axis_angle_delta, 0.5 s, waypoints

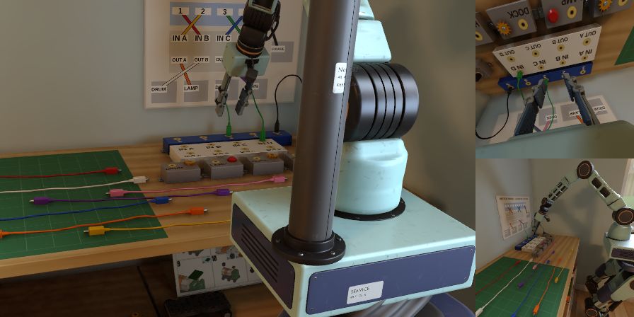R 697 -66 144, 46 3 -89, -6 100 0, 44. Base. Camera -597 453 501, 87 -37 -34, -37 -93 6

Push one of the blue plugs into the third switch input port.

position: -7.6 3.7 -0.1; rotation: -0.12 0.63 0.77 21.7; gripper: 4.6
base: 0.0 0.0 0.0
